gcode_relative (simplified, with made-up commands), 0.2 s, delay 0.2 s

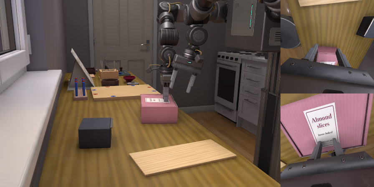R 484 -4 889, 1 0 -100, -10 -99 0, 36. L 469 198 985, 26 -4 -97, 96 -10 26, 60. Camera 741 1196 1206, -11 -97 -23, -99 11 0

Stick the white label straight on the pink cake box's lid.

T1 G91 G1 X-0.9 Y-33.3 Z29.6 A0.0 B0.0 C0.0 S59.9
